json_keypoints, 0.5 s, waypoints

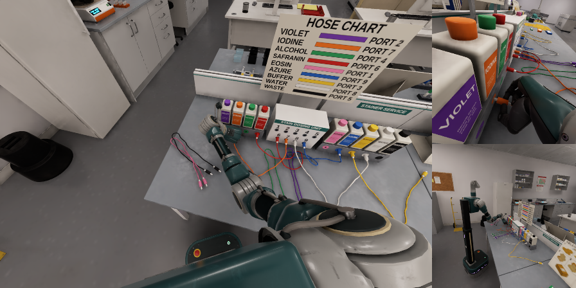R 588 -247 847, 41 -24 -88, -50 -87 1, 1, tips 17 36 106, 18 58 107, 7 45 63, -10 43 55, -22 42 50. Base. Head -15 56. Camera 121 -20 1514, 54 -14 -83, -26 -97 0
{"arm": {"points": [538.4, -218.1, 952.2, 592.9, -238.2, 846.7, 582.7, -256.0, 846.8], "thumb": [16.9, 36.1, 105.6], "index": [18.4, 58.5, 106.9], "middle": [6.7, 44.8, 62.6], "ring": [-9.8, 42.7, 55.4], "little": [-22.0, 42.0, 50.5]}, "base": [0.0, 0.0, 0.000], "head": [-0.262, 0.978]}

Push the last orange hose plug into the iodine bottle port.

{"arm": {"points": [555.4, -215.4, 957.9, 607.2, -243.4, 852.9, 594.9, -259.2, 852.9], "thumb": [22.7, 62.3, 87.5], "index": [24.4, 34.6, 88.9], "middle": [6.7, 44.5, 63.0], "ring": [-10.0, 42.2, 55.8], "little": [-21.5, 41.2, 51.0]}, "base": [0.0, 0.4, -0.001], "head": [-0.266, 0.977]}
